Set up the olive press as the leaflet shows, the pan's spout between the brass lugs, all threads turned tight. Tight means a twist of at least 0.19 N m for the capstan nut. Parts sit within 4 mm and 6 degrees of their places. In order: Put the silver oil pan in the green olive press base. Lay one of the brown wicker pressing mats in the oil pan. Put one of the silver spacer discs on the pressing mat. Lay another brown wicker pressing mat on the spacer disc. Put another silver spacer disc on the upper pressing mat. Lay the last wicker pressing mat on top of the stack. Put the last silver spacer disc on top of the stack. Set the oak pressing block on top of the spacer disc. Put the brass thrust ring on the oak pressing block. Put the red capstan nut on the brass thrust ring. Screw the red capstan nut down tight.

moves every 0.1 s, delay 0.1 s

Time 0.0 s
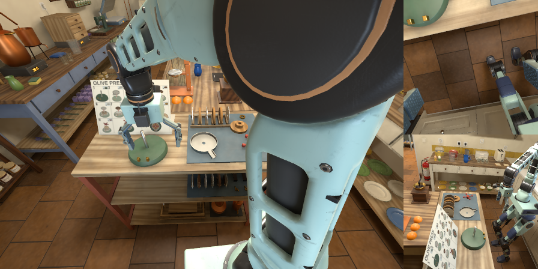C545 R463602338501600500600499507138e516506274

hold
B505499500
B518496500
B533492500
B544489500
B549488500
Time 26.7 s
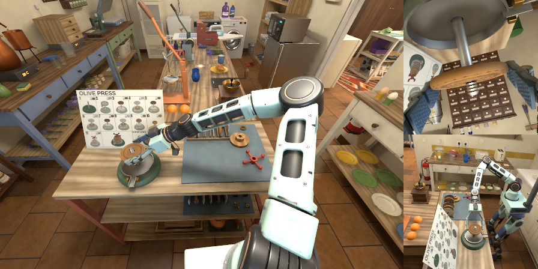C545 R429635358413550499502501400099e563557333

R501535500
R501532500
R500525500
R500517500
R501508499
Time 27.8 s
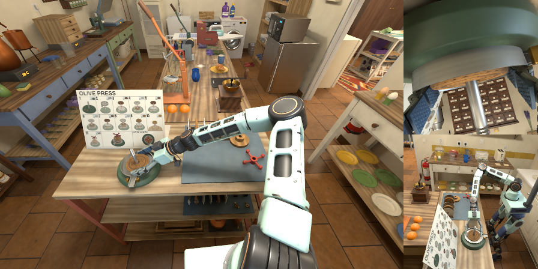C545 R429653358413550498502501400101e563574339

hold
hold
hold
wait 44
R502498500
R507490500500500498500
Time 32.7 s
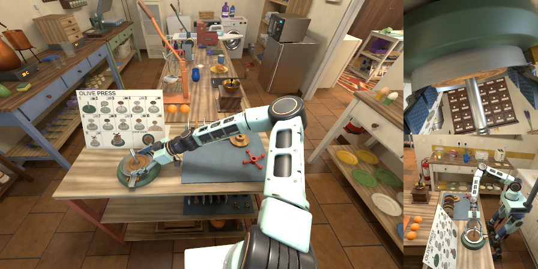C545 R429653358413550498502501400104e563574339

R513479500500500496500
R520470500500500492500e498445481
R525467501500500487500e488428471
R529469505501500484500e475422463
R529475510501500482500e466430461
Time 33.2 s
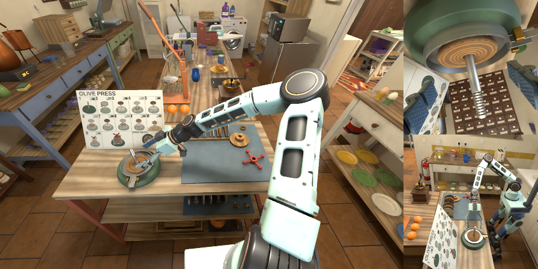C545 R439640359422562499501500400105e561551331

R528484519500499481500
R527492526500499481500
R527496529500500481500
R528497530501500481500
R527497530501500481500
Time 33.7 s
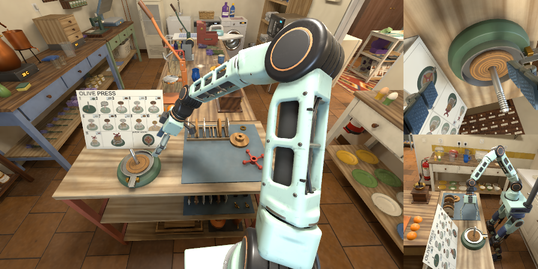C545 R455633370447585499502500400105e542526316

R528497531501500481500
R529497531501500481500e476505506
R529497530501500481500e478509509
R528498530501500480500e477512512
R528498531501500480500e476515514
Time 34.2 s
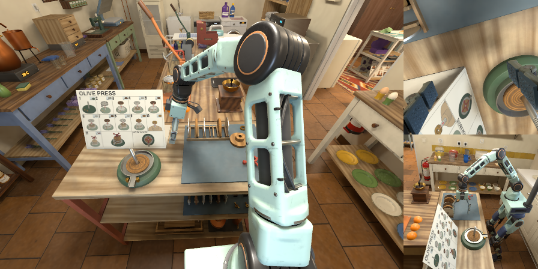C545 R471630387479598500502500400105e529526318

R529498530501500481500
R529498530501500481500
R528498530501500480500
R529498531501500480500
R529498531501499480500
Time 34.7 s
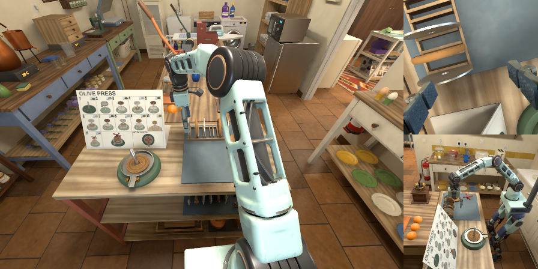C545 R487628403514599500501500400105e517536326

R529499529501499481500
R526504522501500482500
R524509515501500483500
R518512508501499487500
R513511503501499491500
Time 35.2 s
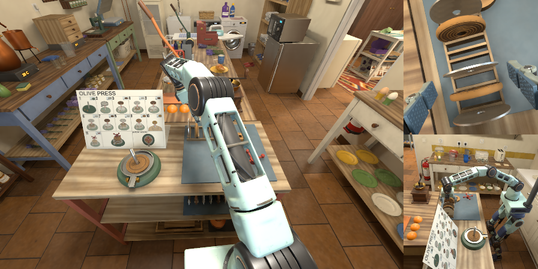C545 R501629414545590500501499400105e506554334

R507506500500500495500
R502503500500500498500
hold
hold
R501510500500500500517
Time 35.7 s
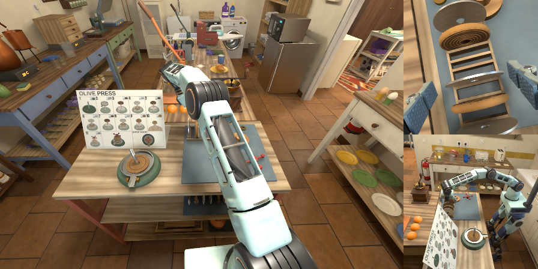C545 R504632414550587500501499400105e503557335

R502521500501500500500
R502529500
R501530500
R500527500
R499520500
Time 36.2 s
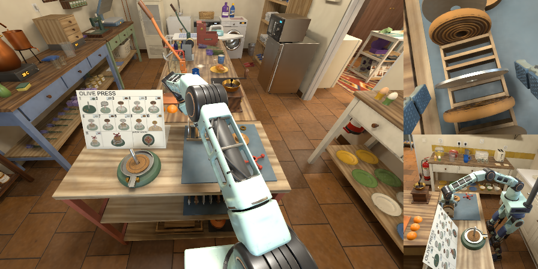C545 R505644414550586501501500400122e503560336

R499511499500500500500
hold
hold
hold
hold
R500500501500500500472
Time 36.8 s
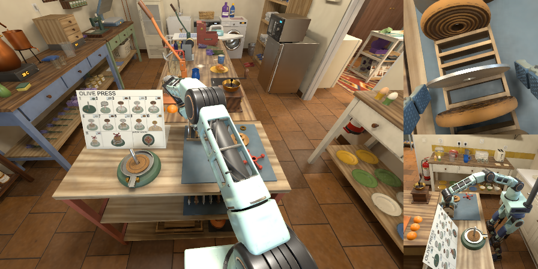C545 R504648414550586501501500400122e503562337

hold
R500500500
hold
hold
hold
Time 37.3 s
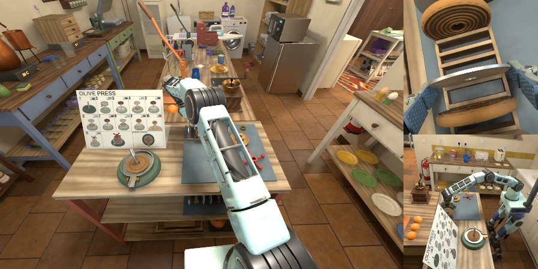C545 R504648414550586501501500400106e503562337

R500497500
R500487500e505494499
R500474500500500502500
R500462500500500507500
R499454500499500511500
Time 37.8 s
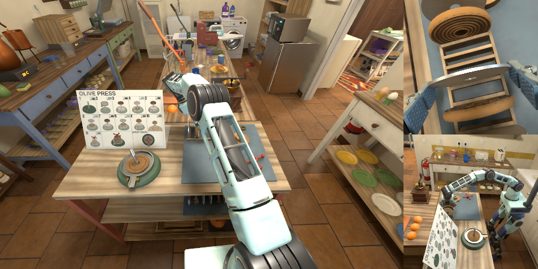C545 R505641414548588501501500400105e504559336

R499451500499500515500
R497454499499500518500
R489466491500501519500
R478480482499501519500
R469492475499500518500
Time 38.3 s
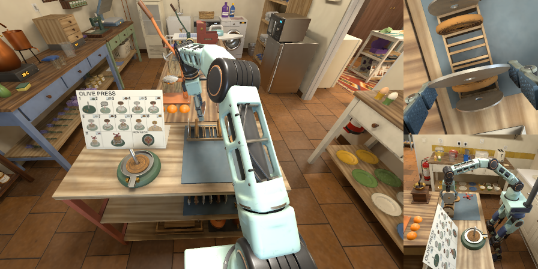C545 R501620412519598501501500400105e517543331

R465498471499500518500
R463500469499500519500e521477482
R463500469499500519500e522481483
R463501469499500519500
R463501468499500519500
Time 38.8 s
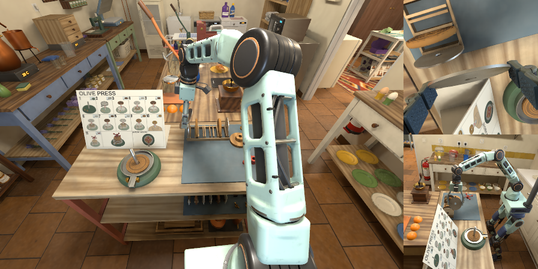C545 R481619396484599500501501400105e528529320

R463501468499500519500
R464501469499500519500
R463501469498500519500
R463501469498500519500
R463500470499500519500
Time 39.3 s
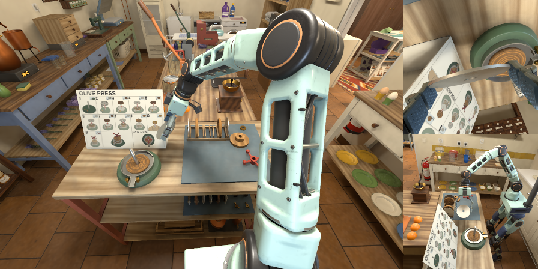C545 R460620379451587499501500400105e537522313

R463500469499500520500e527509506
R464501469499500519500e531516513
R464502470499500519500e532524519
R465503473499499519500
R467504480499500517500
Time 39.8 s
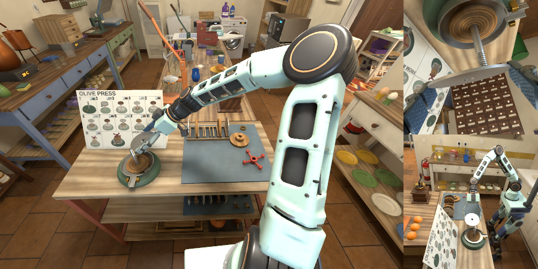C545 R440622363424565499501500400105e550528317

R473506489499500513500
R479508495499500510500
R489505499500500506500
R497502500
hold
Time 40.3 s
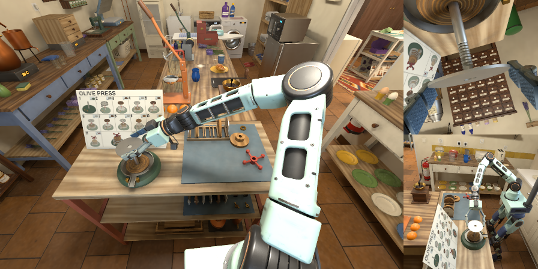C545 R429625358413550499501500400105e560547329

hold
R500504500
R500509500
R500511500
R501511500
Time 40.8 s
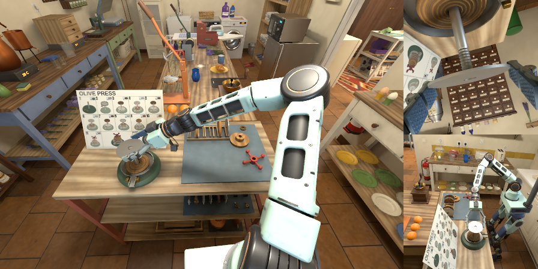C545 R428628358413550499501500400105e560549330

R501513499
R500516500
R500524500
R500531500
R500535500
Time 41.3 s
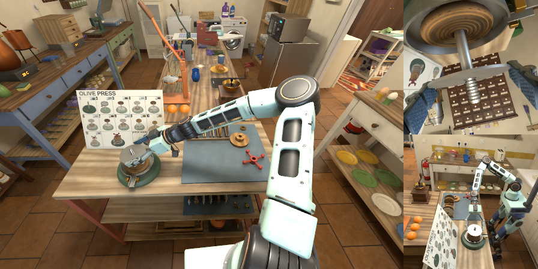C545 R429638358413550499502500400105e561557334

R501533500
R501526499
R501518500
R500509500
hold
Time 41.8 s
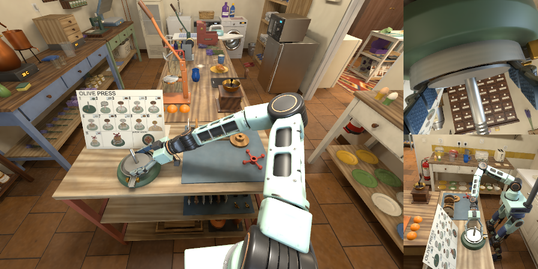C545 R429652358413549499502500400105e561571339

hold
R500501500499500500510
R500501500499500500505
hold
hold
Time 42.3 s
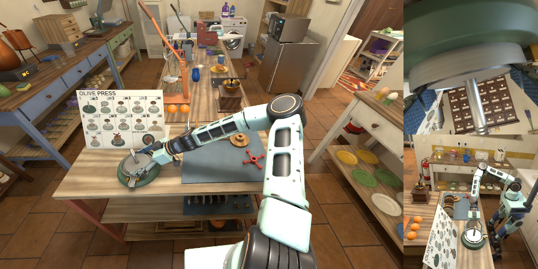C545 R428652358413549499501500400110e561572339

R504495500500500499500
R510485500500500498500
R519474501500500494500
R525467501500500489500
R527468502500499485500
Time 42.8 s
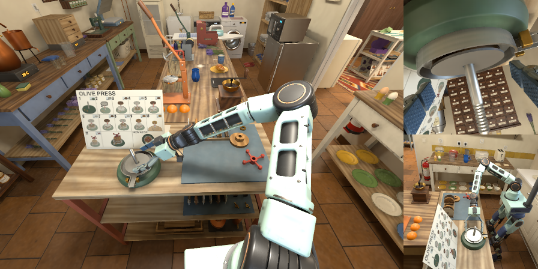C545 R434645358417555499501500400110e561561335

R530474506500499483500e466427458
R533481515500499481500e464444461
R537489524501499481500e463460470
R538495529501500481500e466475480
R539497531500500481500e471485488
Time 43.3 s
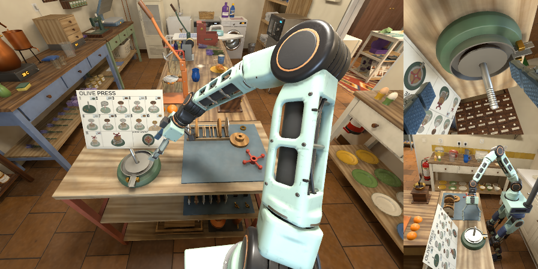C545 R453634366439579499501500400110e545527317

R539497531500499481500e475492494
R539497531501499480500e477497499
R539498530501500480500e480501502
R540497531501500480500
R540497531501500480500
